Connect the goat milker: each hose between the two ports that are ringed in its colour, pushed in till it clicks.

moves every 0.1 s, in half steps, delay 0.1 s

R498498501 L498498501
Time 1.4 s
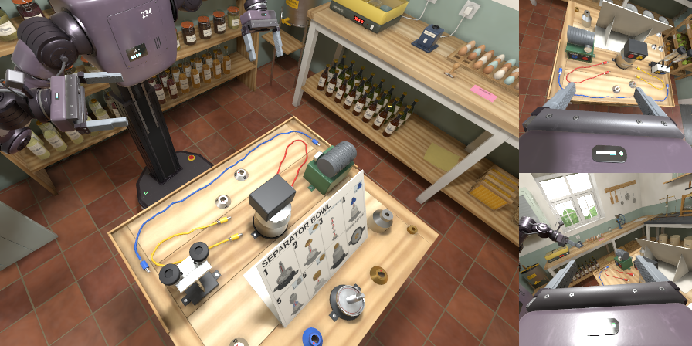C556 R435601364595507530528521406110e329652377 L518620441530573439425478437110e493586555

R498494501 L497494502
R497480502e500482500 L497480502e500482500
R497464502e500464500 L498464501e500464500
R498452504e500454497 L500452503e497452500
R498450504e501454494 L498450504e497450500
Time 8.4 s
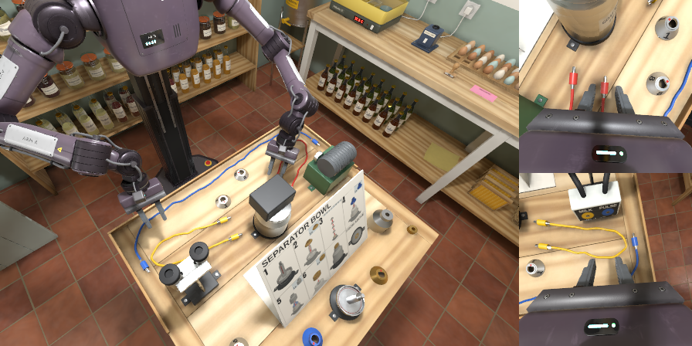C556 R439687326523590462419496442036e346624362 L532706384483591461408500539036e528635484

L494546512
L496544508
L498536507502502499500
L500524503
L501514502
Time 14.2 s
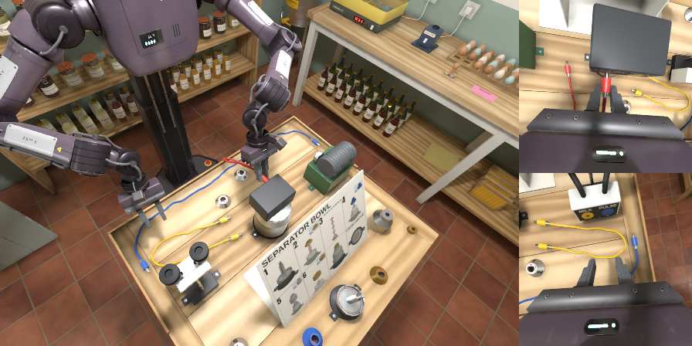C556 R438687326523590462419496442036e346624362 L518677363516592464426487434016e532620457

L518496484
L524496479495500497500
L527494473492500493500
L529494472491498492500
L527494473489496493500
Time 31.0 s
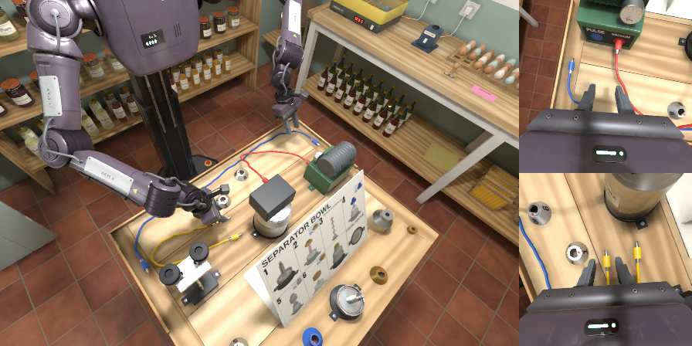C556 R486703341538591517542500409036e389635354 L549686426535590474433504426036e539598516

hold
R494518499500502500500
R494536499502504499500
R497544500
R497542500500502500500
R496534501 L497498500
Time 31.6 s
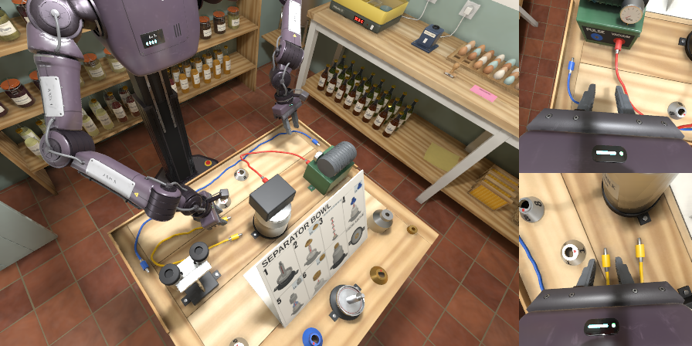C556 R485711341539591517540500408036e390636356 L549686426535590474433504426036e539598516

R498522501
R498510501
hold
R496500501500500500464
hold
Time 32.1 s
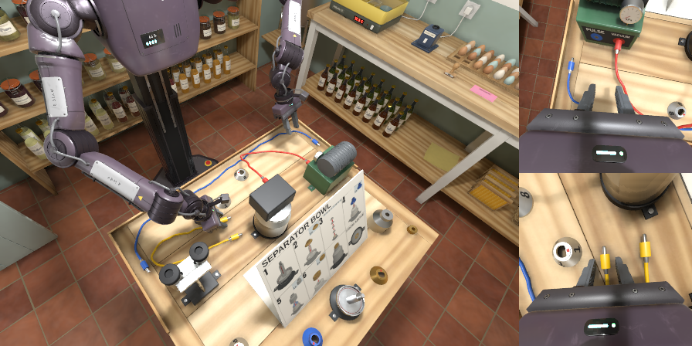C556 R485715341539591517539500408036e390637356 L549686426535590474433504426036e539598516

hold
hold
hold
hold
R498500501
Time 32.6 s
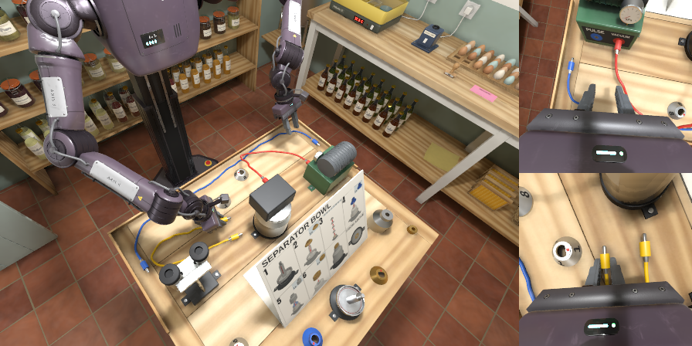C556 R485715341539591517539500408016e390637356 L549686426535590473433504426036e539598516

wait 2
R497478502499500498500
R494454502499502498500
R487432506498508501500e479494493
R476420511500514503500e471494495
R464414516500522503500e461488493
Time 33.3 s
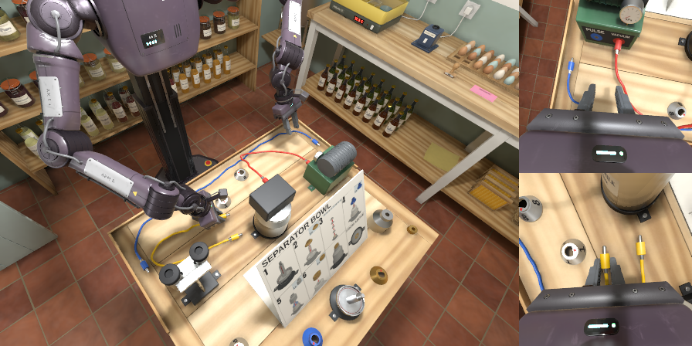C556 R483704342539591514535499406016e384636355 L549686426535590474433504426036e539598516

R457416516498528504500e454472480
R454424519501532504500e452458472
R452434520502534503500e456452474
R458440521502536503500e463450476
R465448523502536503500e476452476
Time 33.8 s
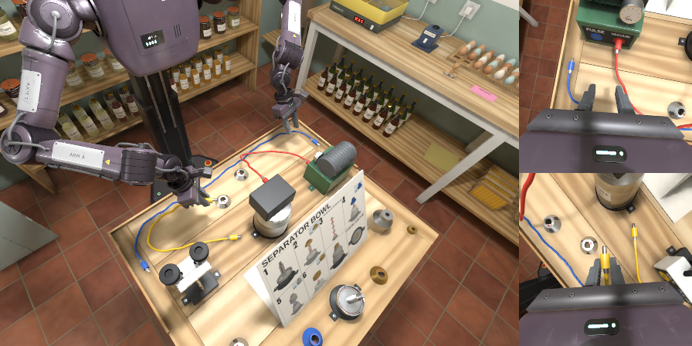C556 R471684346539592502507500400016e370625349 L549686426535590473433504426036e539598516

R477456523503536500500e489462480
R490462523503534500500e505474483
R503468523503534500500e522480483
R517476525503536498500e536486484
R534486527505536496500e550490483
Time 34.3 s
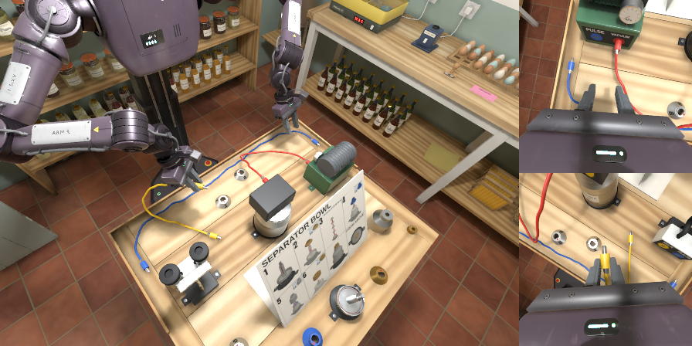C556 R468673352537592492474502404016e372617344 L549686426535590474433504426036e539598516

R547494527506534495500e569488484
R562502527506534495500e583484483
R574510526506534495500e593478485
R580512521508534494500e595472491
R579514516507534492500e590480500
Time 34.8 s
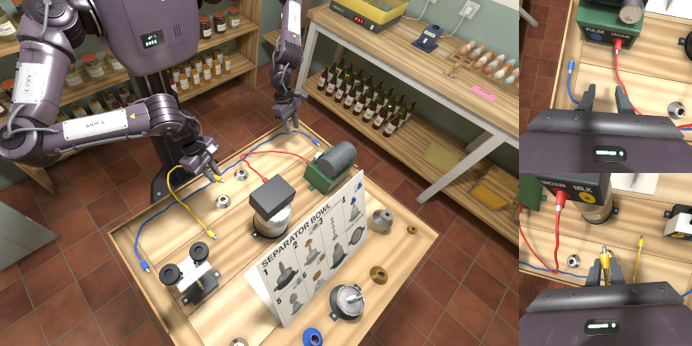C556 R485674360537591484444509418016e394612340 L549686426535590474433504426036e539598516

R567512508505530493500
R554512501503524495500
R538508493502516496500
R521506488500510497500
R508502491
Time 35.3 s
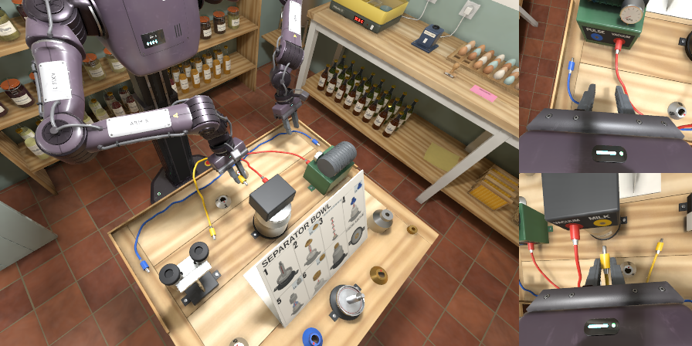C556 R501677360537591479428514432016e407612343 L550686426535590474433504426036e539598516

hold
R498498501500500500500
hold
hold
hold
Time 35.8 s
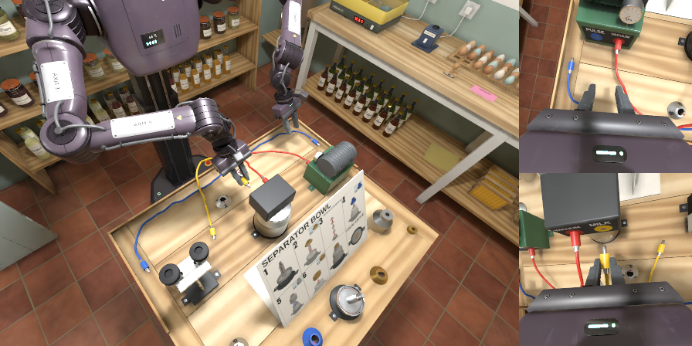C556 R503677359537590479426515434016e409612343 L549686426535590473433504426036e539598516

R504498489503500500500
R514498479505502503500
R517498476
R515498480501500502500
R510498484
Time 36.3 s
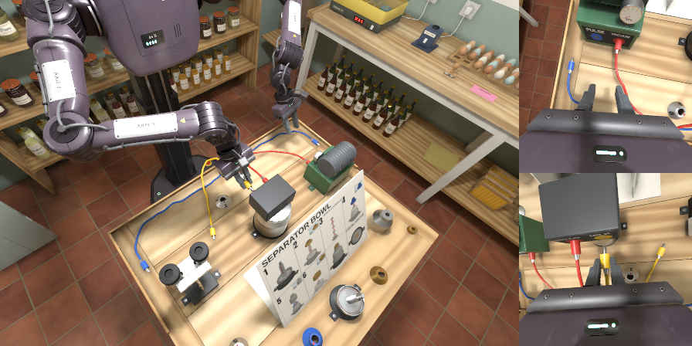C556 R506678355535591481425515435016e412611344 L549686426535590474433504426036e539599516

R507498487
R505498491
R505498491
R505500493499500498500
hold
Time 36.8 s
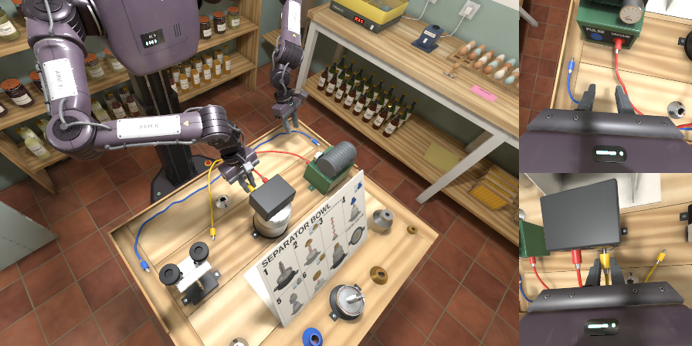C556 R508677353535592481426515435016e413611344 L549686426535590473433504426036e539599516

hold
hold
R509498485
R515496478
R519496472498502497500
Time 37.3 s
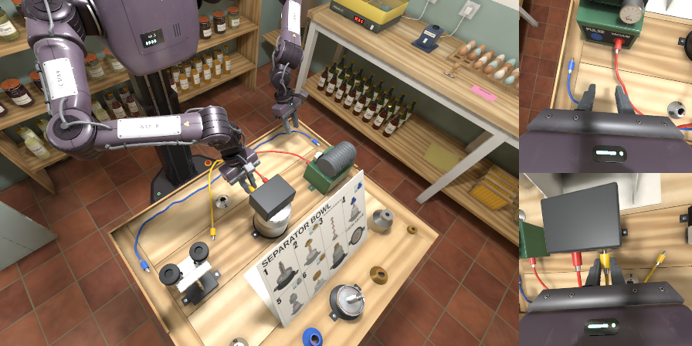C556 R509677352535592481426515434016e413611344 L549686426535590473433504426036e539599515

R525496467494502492500
R525496465490502490500
R524494466490504490500 L502502496500500500500
R524494469491504489500
R524494469490504487500
